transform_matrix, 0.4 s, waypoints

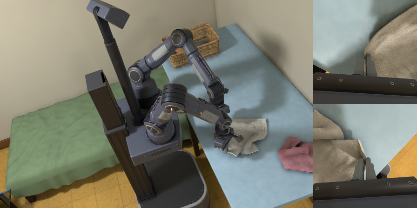R 323 -360 865, 0 0 -100, -77 -63 0, 5. L 378 -157 853, 0 -1 -100, 53 -85 1, 4. Base. Camera 19 -1312 2201, 4 73 -68, 94 -25 -22
right matrix: 0.634 -0.773 0.000 0.323 -0.773 -0.634 -0.003 -0.360 0.002 0.002 -1.000 0.865; gripper: 0.005
left matrix: 0.848 0.531 0.004 0.378 0.531 -0.848 -0.007 -0.157 0.000 0.008 -1.000 0.853; gripper: 0.004
base: 0.000 0.000 0.000

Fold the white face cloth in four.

right matrix: 0.642 -0.767 -0.002 0.326 -0.767 -0.642 -0.002 -0.358 0.000 0.002 -1.000 0.877
left matrix: 0.837 0.547 -0.002 0.376 0.547 -0.837 0.008 -0.156 0.003 -0.008 -1.000 0.873
